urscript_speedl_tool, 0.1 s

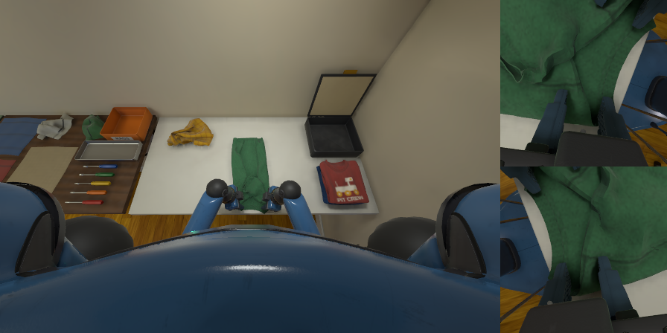R 71 772 201, -31 95 5, 16 0 99, 34. L -47 772 206, 31 95 4, 15 0 -99, 37. Base. Head 0 63. Camera 796, 0 89 46, 100 0 0

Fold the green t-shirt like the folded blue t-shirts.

speedl(in_tool([0.000, 0.000, 0.000, 0.00, 0.00, 0.00]), a=5) # right
rq_move(164) # right
speedl(in_tool([0.000, 0.000, 0.000, 0.00, 0.00, 0.00]), a=5) # left
rq_move(169) # left
set_base([0.000, 0.000, 0.00])
set_head([0.00, 0.00])
